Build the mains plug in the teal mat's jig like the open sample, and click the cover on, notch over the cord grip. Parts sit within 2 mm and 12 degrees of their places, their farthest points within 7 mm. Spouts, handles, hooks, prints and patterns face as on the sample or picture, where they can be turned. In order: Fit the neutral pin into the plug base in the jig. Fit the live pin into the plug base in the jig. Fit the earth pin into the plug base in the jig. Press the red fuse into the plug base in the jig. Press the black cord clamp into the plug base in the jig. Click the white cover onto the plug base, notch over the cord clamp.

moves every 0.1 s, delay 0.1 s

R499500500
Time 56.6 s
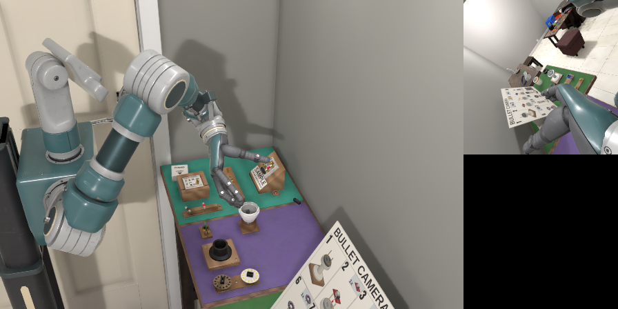C537 R510702495585524454448533421096t515488623i521606624m504606625r487607622l472604602e462633483

Rm500498500
Ri498500500m500481499r500489501l500498501
Ri496500500m500456485r500458494l502476507
Ri495500500m502445462r502437467l506446496
Rm502458456r503449447l507439468
Ri498500500m502482469r502476456l505461455
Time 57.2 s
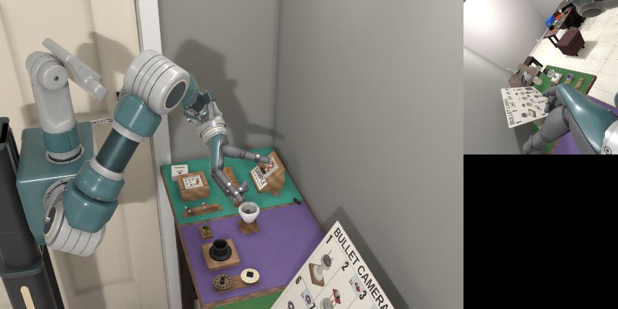C537 R510702495585524454448533421076t515488623i517605624m505553600r488551603l476563606e462633483

Rr501496479l501489465
Rm500499494l500501483
Rm500500495r500500498
R498498501r500501496l501500497
R498493501e500494500
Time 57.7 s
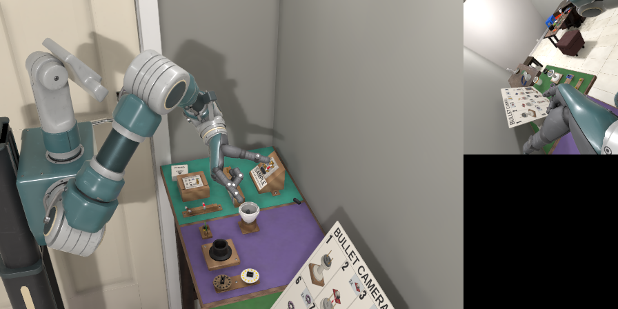C537 R510702495585524454448533421072t515488623i516605624m506544575r490539569l478539561e462633483

R499487500r500500498e501488501
R499482500r500500499e501482501
R499477500e500479500
R499472500e499477498
R499475500e500478498
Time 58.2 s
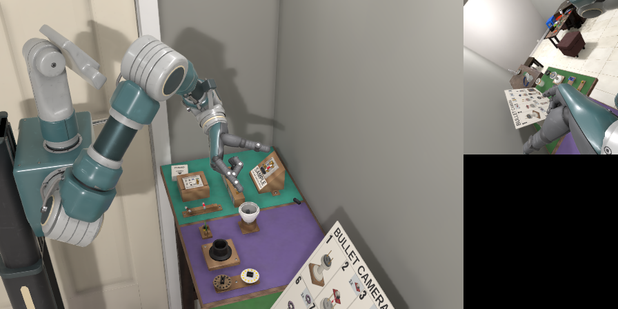C537 R510693495585524454448533421072t515488623i516605624m506544574r490540566l479539560e461625483

R498479500e501480500
R499480501e501481501
R499479501e500480501
R499478500e500480500
R498480500e501481500
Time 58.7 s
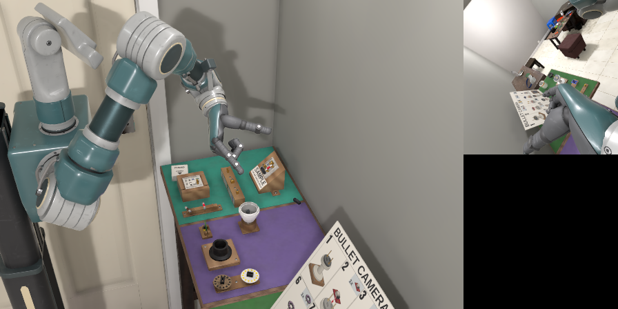C537 R510681495585524454448533421072t515488623i516605624m506544574r490540566l479539560e461614482

R498482500e502482501
R499481501e501481501
R499480501e501481501
R498479500e501480500
R498479500e501480500
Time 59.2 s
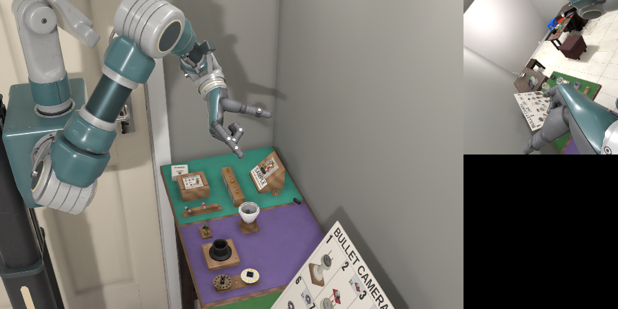C537 R510670495585524454448533421072t515488623i516605624m506544574r490540566l479539560e461603482

R499479500e501480501
R499479501e501480501
R499481501e502481502
R498486500e503483503
R499493500e502490503
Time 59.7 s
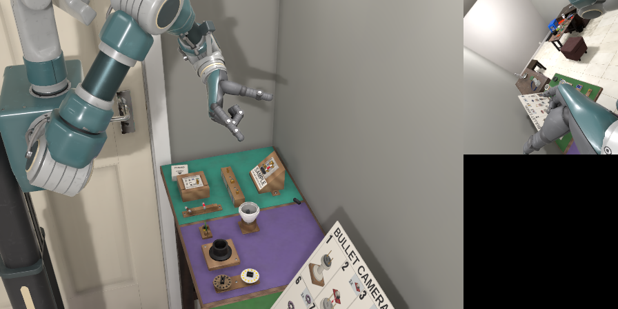C537 R510660495585524454448533421072t515488623i516605624m506544574r490540566l479539560e461592482

Re501497501
hold
hold
hold
R498500501t500503501i500498501e504502498
R498501501t500508501i500492501e508504497
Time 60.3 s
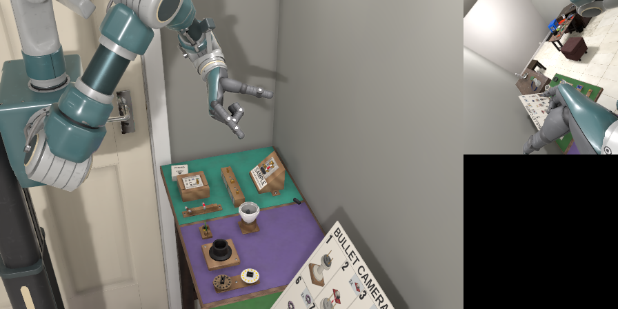C537 R510659495585524454448533421072t515488623i516605624m506544574r490540566l479539560e462589483

R499501501t500511501i500489501e507504498
Rt500512501i500488501
Rt500512500i500487500
Rt500512500i500487500
Rt500511500i500489500
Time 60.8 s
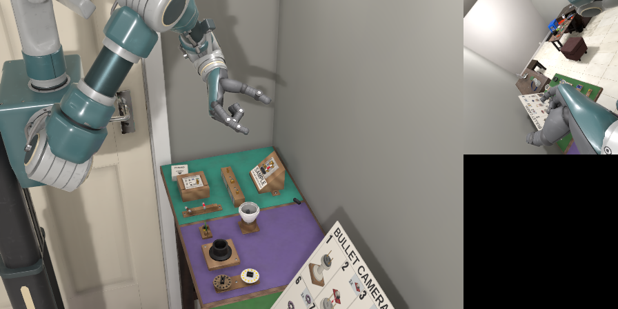C537 R510659496585524454448533421046t515504625i516587625m506544574r490540566l479539560e464590482

Rt500512500i500488500
Rt500510500i500488500
R497499501t500509500i500488500
Rt500509500i500490500
Rt500510500i499495500
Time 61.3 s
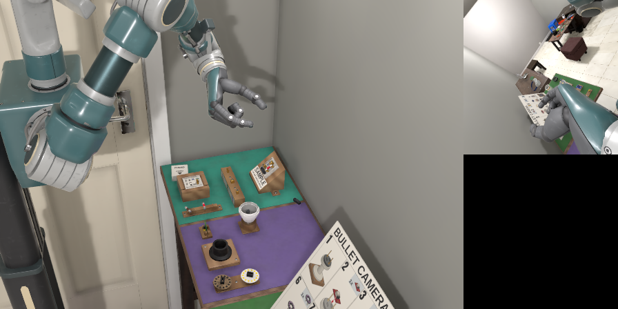C537 R509659496585524454448533421021t515520625i516569626m506544574r490540566l479539560e464590482

Rt500501499
Rt500505498i500492498m500500499r500500498l500500499
Rt500503500i500498500m501500500r500500499
R499501500t500504500i500497499m500500499
R499505501502500502500t501507499i501495499m500500498r500501498l500500498
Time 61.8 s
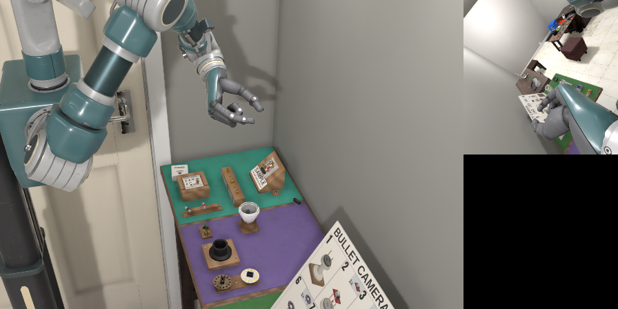C537 R509659496585524454448533421010t515528624i515562625m507544574r490540565l479539559e464590482

R498512502504499506500t500499500i500501500m500500501r500500501l500500501
R496520504507499510500t500502500i500499500m500500501r500500501l500500501e508504495
R494528506510498514500t499498501i499505501e511505494
R491535509513498518500e515508490
R488541512516498521500e519511487
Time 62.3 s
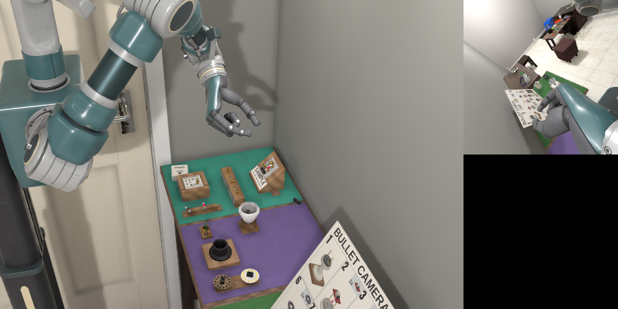C537 R508670498581544460444533424008t515530624i515562625m506544574r490540566l479539560e467592480

R484545517520498524500e522513485
R478547523524498526500e524516482
R473546529527498527500e526519480
R469542536530499528500e527523478
R466535543533500528500e527526475
